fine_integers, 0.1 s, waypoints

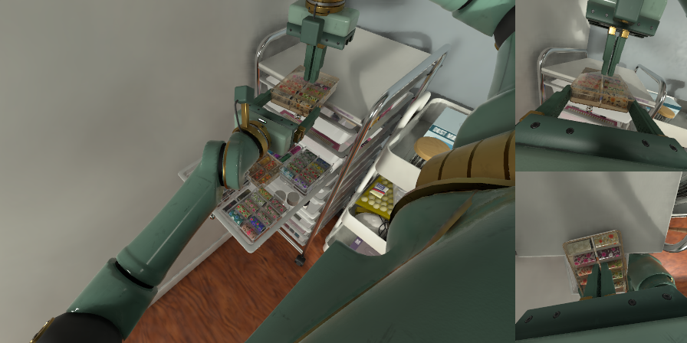R 432 -445 960, -1 0 -100, -98 -19 1, 3. L 426 -382 923, 18 -98 -5, -98 -18 1, 98. Camera 180 -51 1230, 44 -41 -80, -69 -72 0
43232,-44487,96027,24146,-19977,-138,293,42606,-38160,92263,13835,-11430,13147,9835

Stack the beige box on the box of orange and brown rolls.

43991,-46397,96208,24222,-19869,2,647,42636,-38178,92268,13891,-11387,13291,8852
